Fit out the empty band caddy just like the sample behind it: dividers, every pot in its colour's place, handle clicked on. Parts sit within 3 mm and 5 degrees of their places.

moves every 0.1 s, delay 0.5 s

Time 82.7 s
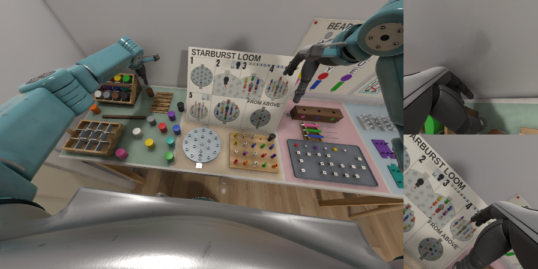C560 R566568331500600500511500599096t515488623i521606624m504606625e612562272 L423616398499600500554500416026t515482624i515425625m506456574e418556307

L506506489500501500500
hold
hold
hold
hold
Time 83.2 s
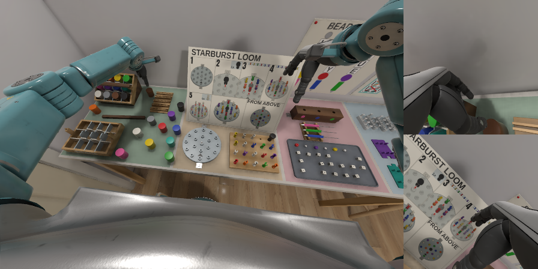C560 R566568331500600500511500599096t515488623i521606624m504606625e612562272 L427616392500600500552500415026t515482624i515425625m506456574e410557304

L501496499500497500500
L501492498500493500500
L502493497500489500500
L503498495500485500500
L504502494500482500500
L503504494500481500500
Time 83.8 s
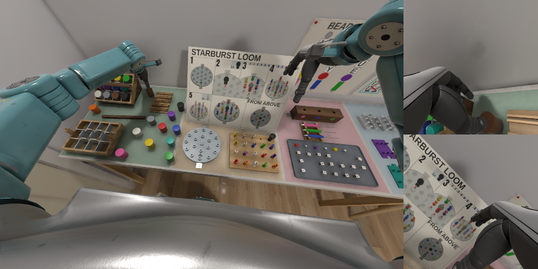C560 R566568331500600500511500599096t515488623i521606624m504606625e612562272 L427616391500600500553501415026t515482624i515425625m506456574e409557304

L503504494499481500500
L503504494499482500500
L503503495500486500500
L502503497500491500500
hold
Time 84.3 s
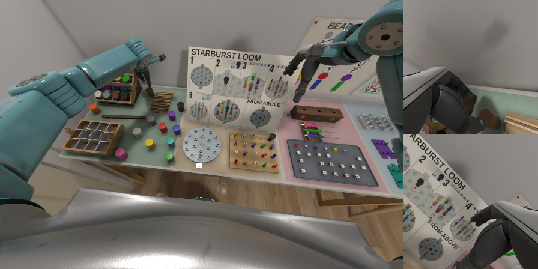C560 R566568331500600500511500599096t515488623i521606624m504606625e612562272 L429615388500600501575500434026t515482624i515425625m506456574e415557306

L500500500500499500500
hold
hold
L500506500
L500512500
